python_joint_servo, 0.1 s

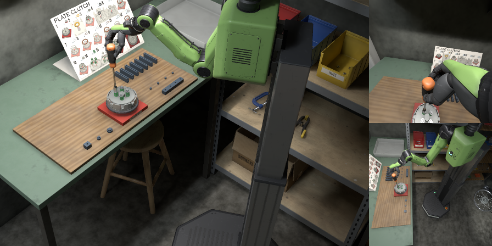R joints 15 9 120 -93 50, 548 -203 1162, 27 32 -91, 75 -66 0, 27, tips 15 24 124, 24 69 126, 6 64 124, -10 43 55. Torso joints 928. Base. Camera -8 1325 2317, 12 -72 -69, -98 -20 4
arm.servo_j([0.265, 0.161, 2.095, -1.623, 0.879])
arm.gripper.move(0.027)
arm.move_thumb(0.015, 0.024, 0.124)
arm.move_index(0.024, 0.069, 0.126)
arm.move_middle(0.006, 0.064, 0.124)
arm.move_ring(-0.010, 0.043, 0.055)
torso.move(0.928)
base.move(0.000, 0.000, 0.000)

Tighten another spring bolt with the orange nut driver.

arm.servo_j([0.264, 0.157, 2.095, -1.622, 0.880])
arm.gripper.move(0.033)
arm.move_thumb(0.015, 0.021, 0.124)
arm.move_index(0.024, 0.072, 0.126)
arm.move_middle(0.006, 0.069, 0.124)
arm.move_ring(-0.010, 0.042, 0.056)
